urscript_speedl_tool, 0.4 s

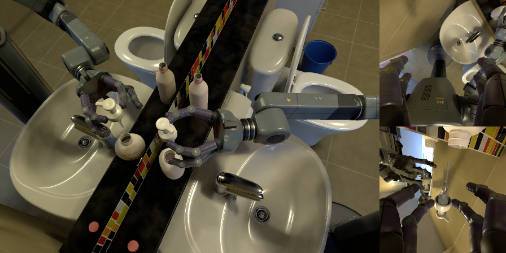R -70 637 323, -99 -10 -11, 10 18 -98, 104, tips 22 -62 176, 22 62 176, -22 29 179, -22 -29 179. L 300 333 6, 0 100 0, -37 0 93, 151, tips 22 88 176, 22 -88 176, -22 -88 176, -22 88 176. Camera 856, -4 88 48, 100 4 0

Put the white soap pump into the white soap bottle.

speedl(in_tool([0.011, 0.014, 0.018, 0.05, -0.19, 0.02]), a=5) # right
rq_move(79) # right
set_thumb([0.000, 0.000, 0.000]) # right
set_index([0.000, 0.000, 0.000]) # right
set_middle([0.000, 0.000, 0.000]) # right
set_ring([0.000, 0.000, 0.000]) # right
speedl(in_tool([0.000, 0.000, 0.000, 0.00, 0.00, 0.00]), a=5) # left
rq_move(0) # left
set_thumb([0.000, 0.000, 0.000]) # left
set_index([0.000, 0.000, 0.000]) # left
set_middle([0.000, 0.000, 0.000]) # left
set_ring([0.000, 0.000, 0.000]) # left
